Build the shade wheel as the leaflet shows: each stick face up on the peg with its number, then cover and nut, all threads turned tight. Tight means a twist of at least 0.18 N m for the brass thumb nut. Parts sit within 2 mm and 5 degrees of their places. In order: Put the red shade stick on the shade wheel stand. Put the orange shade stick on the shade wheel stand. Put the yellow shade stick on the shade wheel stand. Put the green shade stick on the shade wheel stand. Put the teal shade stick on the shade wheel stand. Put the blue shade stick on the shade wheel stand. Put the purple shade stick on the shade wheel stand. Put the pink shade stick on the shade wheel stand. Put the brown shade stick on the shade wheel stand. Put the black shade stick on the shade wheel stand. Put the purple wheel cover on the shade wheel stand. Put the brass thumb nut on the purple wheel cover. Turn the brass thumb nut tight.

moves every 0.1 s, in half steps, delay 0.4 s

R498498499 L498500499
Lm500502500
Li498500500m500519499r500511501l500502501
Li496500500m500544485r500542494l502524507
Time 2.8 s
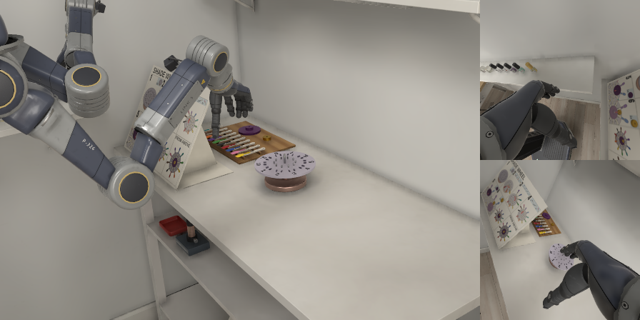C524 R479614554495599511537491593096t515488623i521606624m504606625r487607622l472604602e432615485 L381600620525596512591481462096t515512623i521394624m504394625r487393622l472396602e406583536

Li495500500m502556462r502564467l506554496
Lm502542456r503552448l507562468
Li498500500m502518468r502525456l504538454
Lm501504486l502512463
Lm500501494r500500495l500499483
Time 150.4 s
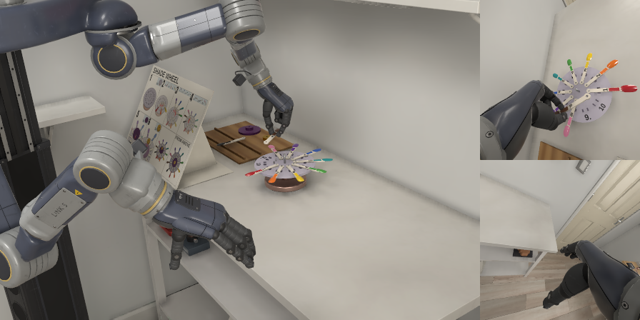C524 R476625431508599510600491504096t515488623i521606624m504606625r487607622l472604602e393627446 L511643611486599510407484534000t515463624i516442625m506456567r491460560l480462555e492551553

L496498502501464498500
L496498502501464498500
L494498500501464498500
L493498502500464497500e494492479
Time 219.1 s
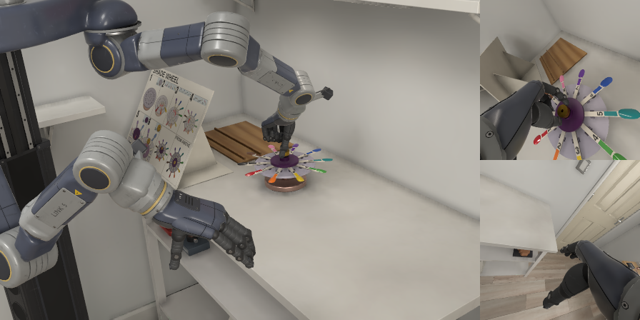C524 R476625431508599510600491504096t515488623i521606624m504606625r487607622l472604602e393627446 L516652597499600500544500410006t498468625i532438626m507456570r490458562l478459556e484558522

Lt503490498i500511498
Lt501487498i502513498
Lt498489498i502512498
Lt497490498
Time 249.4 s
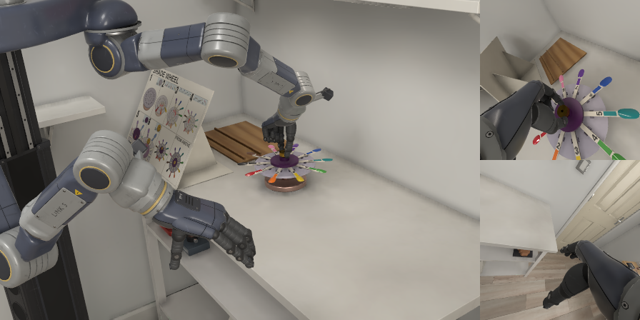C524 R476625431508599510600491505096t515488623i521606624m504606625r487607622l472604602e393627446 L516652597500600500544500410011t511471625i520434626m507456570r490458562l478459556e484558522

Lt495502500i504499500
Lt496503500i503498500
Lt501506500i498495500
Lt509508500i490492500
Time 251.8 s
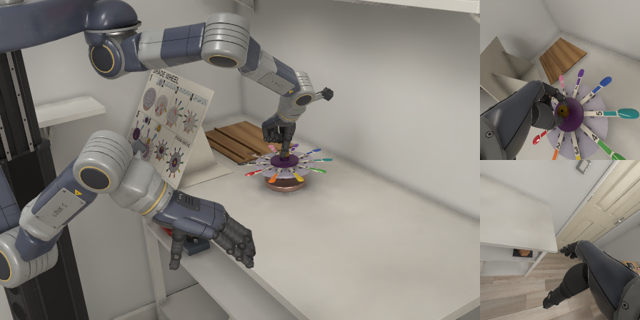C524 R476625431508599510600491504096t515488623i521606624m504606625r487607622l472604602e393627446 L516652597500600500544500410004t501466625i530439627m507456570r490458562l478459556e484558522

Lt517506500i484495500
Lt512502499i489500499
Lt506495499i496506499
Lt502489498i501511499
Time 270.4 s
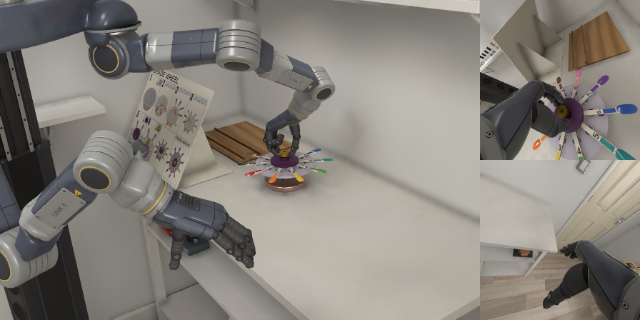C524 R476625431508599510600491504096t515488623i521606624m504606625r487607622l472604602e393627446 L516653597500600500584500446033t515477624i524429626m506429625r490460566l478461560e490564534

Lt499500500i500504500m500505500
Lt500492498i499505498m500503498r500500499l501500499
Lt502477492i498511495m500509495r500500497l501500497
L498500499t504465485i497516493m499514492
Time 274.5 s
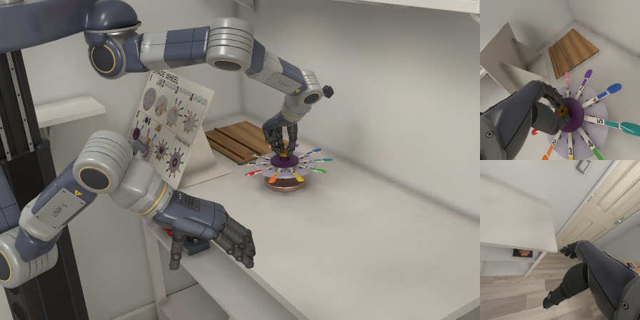C524 R476625431508599510600491504096t515488623i521606624m504606625r487607622l472604602e393627446 L516653597500600500559500420018t519471624i524437626m506439625r490457556l478458551e486561525

L499498502500506500500
hold
L497498500501506498500t496465485m500514494
L499498502501506498500
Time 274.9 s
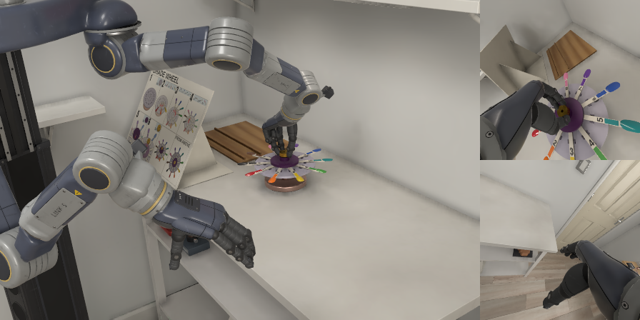C524 R476625431508599510600491504096t515488623i521606624m504606625r487607622l472604602e393627446 L516653597500600500557500418018t519471624i524437626m506438625r490457556l478458551e486561525

L499498502500506500500
L499498502498506499500
L497498500498510499500t495465484e498492499
L497498500500514500500
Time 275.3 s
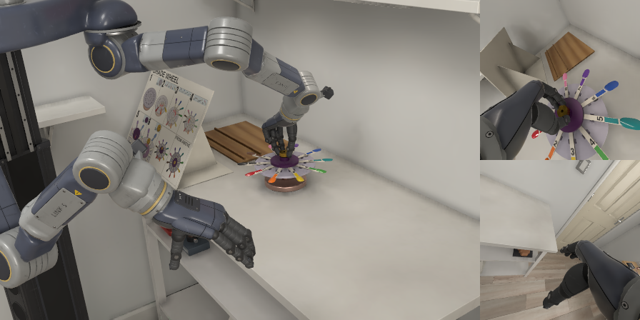C524 R476625431508599510600491504096t515488623i521606624m504606625r487607622l472604602e393627446 L516653597500600500554500416018t518471624i524437626m506438625r490457556l478458551e485561524

L499498502500510500500
L497498500500508500500
hold
L497498500500506500500
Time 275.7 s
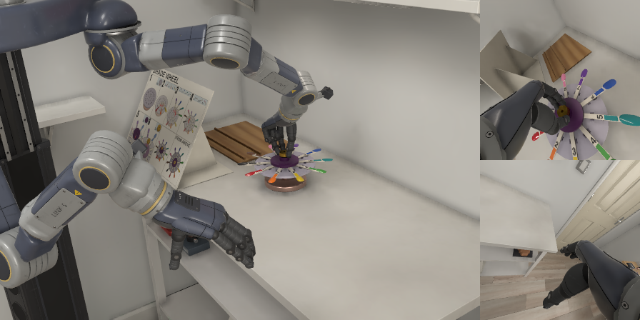C524 R476625431508599510600491504096t515488623i521606624m504606625r487607622l472604602e393627446 L516653597500600500548500412018t517471624i524437626m506438625r490457556l478458551e485559523

L497498500500506500500
L497498500500506500500
L497498500500506500500
L497498500500506500500
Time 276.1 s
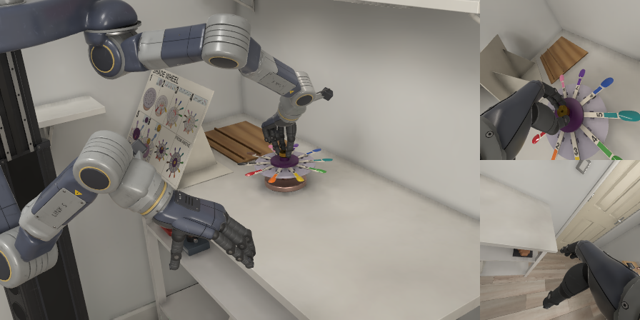C524 R476625431508599510600491504096t515488623i521606624m504606625r487607622l472604602e393627446 L516653597500600500545500411018t517471624i524437626m506438625r490457556l478458551e484559523

L497498500500506500500
L497498500500506500500t494465484
L497498500498508499500
hold
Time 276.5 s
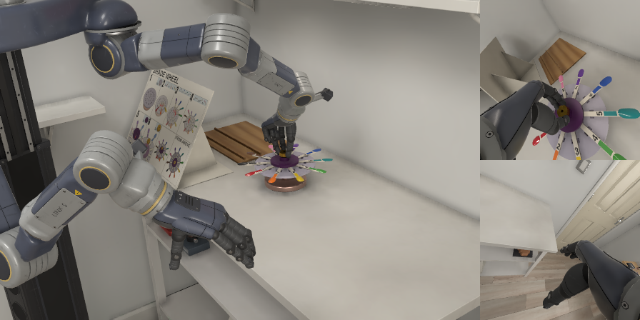C524 R476625431508599510600491504096t515488623i521606624m504606625r487607622l472604602e393627446 L516653597500600500542500409018t517471624i524437626m506438625r490457556l478458551e484559522

L497498500500504500500
hold
hold
Lt496481494i499510497m500507497
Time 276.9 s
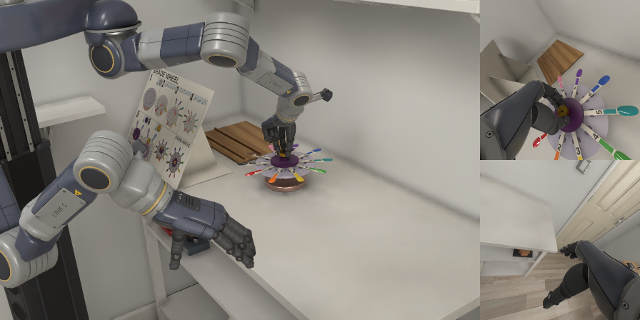C524 R476625431508599510600491504096t515488623i521606624m504606625r487607622l472604602e393627446 L516653597500600499539499408018t517471624i524437626m506438625r490457556l478458551e484558522

Lt500501500i500501500m500501500
Lt500502500i500498500m500499500
Lt499502500i500497500m500497500
Lt499502500i500496500m500496500
Lt498506500i500493500m500492500r500501502l500501501
Lt498508500i500491500m500490500r500502506l501503503
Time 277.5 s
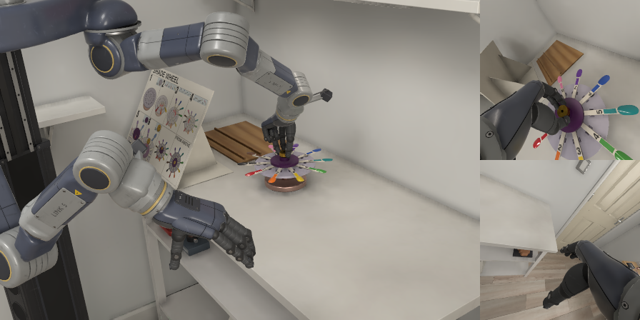C524 R476625431508599510600491504096t515488623i521606624m504606625r487607622l472604602e393627446 L516653597499600500538500408021t518473625i524436626m506438625r490457556l478458551e484558522

Lt498506500r500501504l500501504
Lt499502500i500497500m500496500r500501503l500501503
Lr500501505l500501506
hold
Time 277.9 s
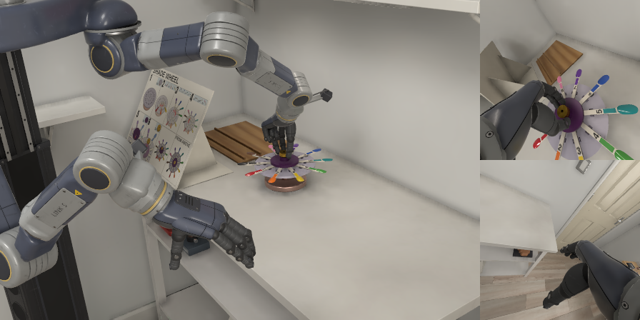C524 R476625431508599510600491504096t515488623i521606624m504606625r487607622l472604602e393627446 L516653597500600500538500407031t517477625i524430626m506431625r490458557l478459551e484558522

Lr500500504
Lr500500502
hold
hold
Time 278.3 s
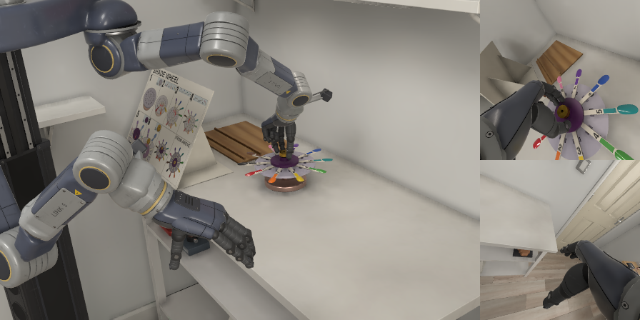C524 R476625431508599510600491504096t515488623i521606624m504606625r487607622l472604602e393627446 L516653597500600500537500407040t516481625i524426626m506425625r490460564l478461558e484558522

Lt500497500i499503500m500501500l501500500
Lt500489498i499507499m500505499r500499499l501499499
Lt500496499i500503499m500502499r500499500l501500500
Lt500489498i500506499m500506499r500500498l500500499
Lt499504501i500498500m500500501r500500501l500500501
hold
Lt499504501i500502501m500502501
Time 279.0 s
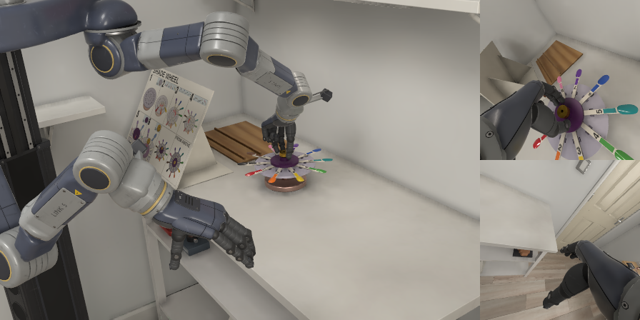C524 R476625431508599510600491504096t515488623i521606624m504606625r487607622l472604602e393627446 L516653597500600500537500407035t516478624i523429626m506427625r490460566l479461559e484558522

Lt500501500i500504500m500505500
Li500505500
Li500506500m500505500
Lm500505500
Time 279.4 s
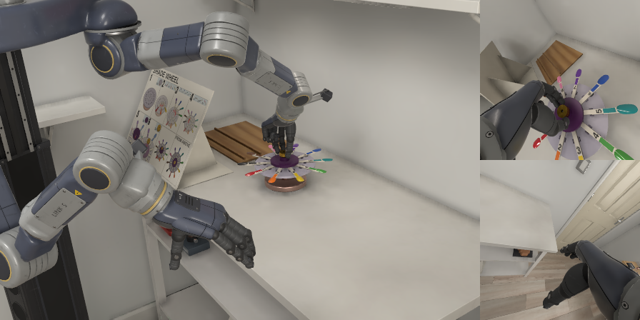C524 R476625431508599510600491504096t515488623i521606624m504606625r487607622l472604602e393627446 L516653597500600500537500407032t515477624i523430625m506429625r490459566l479461560e484558522

Li500503500m500505500
Lt500499500m500501499
Lt501490498i499506498m500504498r500500499l500500499
Lt502478494i498512496m500509495r500500497l500500497
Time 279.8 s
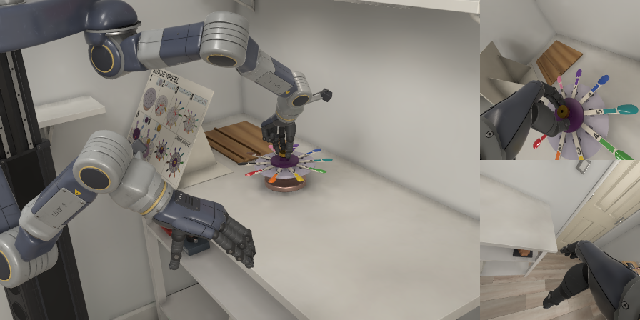C524 R476625431508599510600491505096t515488623i521606624m504606625r487607622l472604602e393627446 L516653597500600500537500407027t515477624i523435626m506435625r490459566l479461560e484558522

Lt503467488i497518493m499515493
Lt504467487i497519492m499516492r500500497
Lt504467487i497521492m499517493r500500497l501499498
Lt504474491i498517494m500513495l501499498
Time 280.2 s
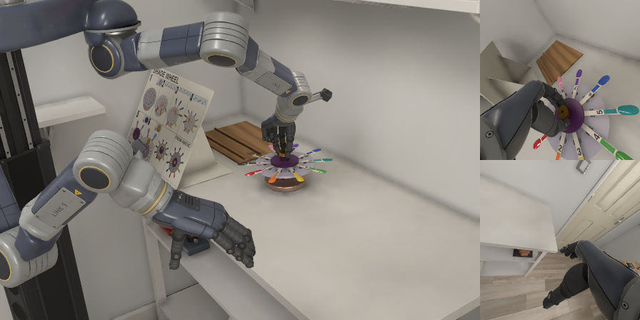C524 R476625431508599510600491505096t515488623i521606624m504606625r487607622l472604602e393627446 L516653597500600500538500407022t515474624i524437626m506437625r490459566l479461559e484558522

Lt504476491m500511495r500500497l501499498
Lr500500497l500500498
Lt505470488i497519493m500514493l500500498
L500498500t505467487i497520492m500515493r500499497l500500498
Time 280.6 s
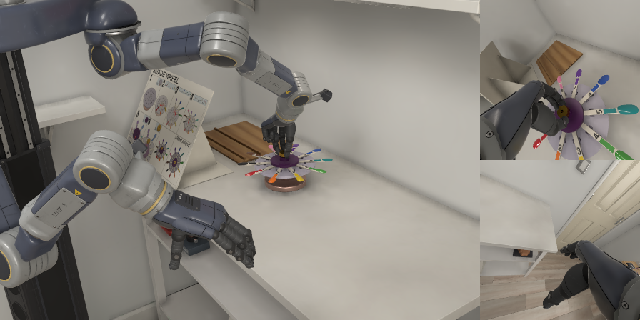C524 R476625431508599510600491504096t515488623i521606624m504606625r487607622l472604602e393627446 L516653597500600500537500407018t514472624i523437625m505439624r490459562l479460556e484558522

Ll500499498
hold
Lr499499499l500499499
hold
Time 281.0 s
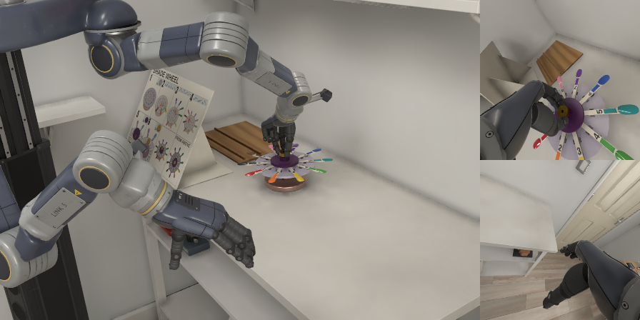C524 R476625431508599510600491504096t515488623i521606624m504606625r487607622l472604602e393627446 L516653597500600500538500407019t514472624i524438626m505439625r491459559l479460554e484558522

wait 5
L500498500501506498500
L500498500501512498500t506467487i495521492r500499499l500500499
L500498500498514499500
L503498500498514499500
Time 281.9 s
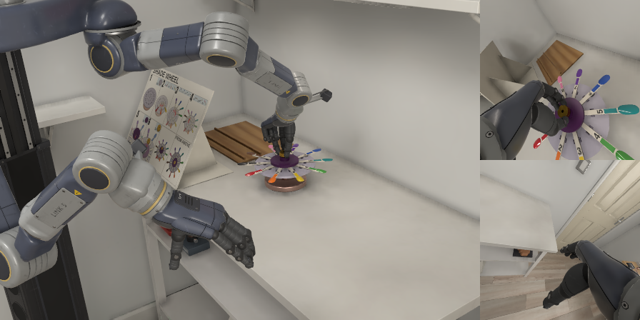C524 R476625431508599510600491504096t515488623i521606624m504606625r487607622l472604602e393627446 L516653597499600500538500407018t514472624i525438625m506440625r490458557l478458552e484558522

L503498500501514498500
L503498500501514498500
L503498500500514500500
L503498500500514500500t502467486i496522491
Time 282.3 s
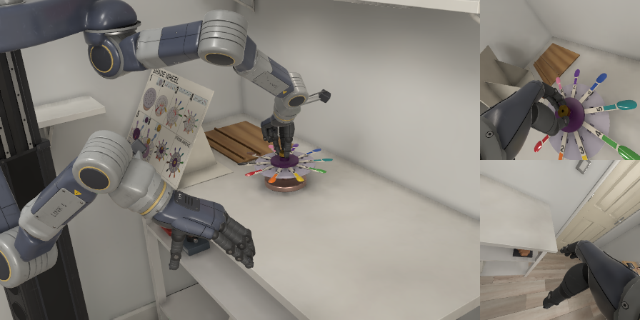C524 R475625431508599510600491504096t515488623i521606624m504606625r487607622l472604602e393627446 L516653597500600499529500404018t517472624i524437626m506440624r490457556l478458551e483557521

L503498500498514499500
L503498500500514497500
L503498500501514498500
L504498498500514500500t499467486m500512494
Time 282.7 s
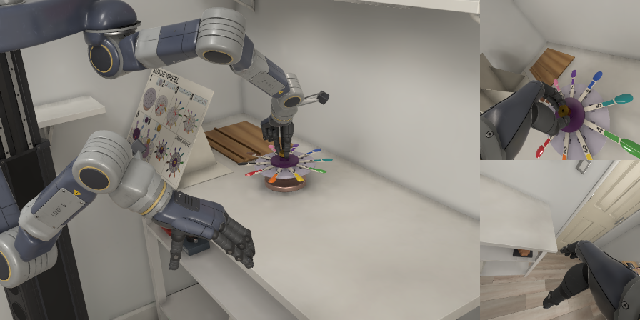C524 R475625431508599510600491504096t515488623i521606624m504606625r487607622l472604602e393627446 L515653597499600500521500402018t518472624i524437626m506441624r490457556l478458551e482556520

L504498498500512500500
hold
L503498500498506499500t497467487
L501498498498506499500
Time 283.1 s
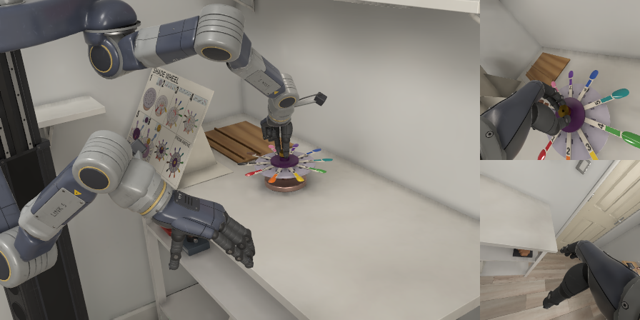C524 R475625431508599510600491504096t515488623i521606624m504606625r487607622l472604602e393627446 L515653597500600500511500401018t520472624i523437626m506441624r490457556l478458551e482554520

L501498498501506498500
Lt496468486
L501498498500504500500
hold
